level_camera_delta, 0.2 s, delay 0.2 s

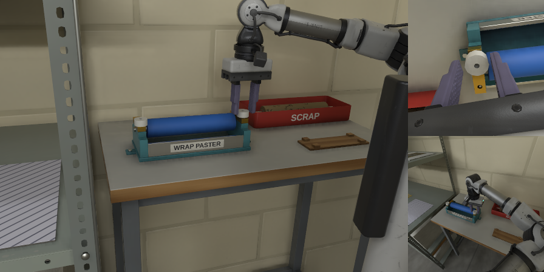R 104 251 865, -2 100 -1, -91 -2 -41, 37. Camera 350, 1 35 94, 100 -3 0

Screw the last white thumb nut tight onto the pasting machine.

R500500500500500500463
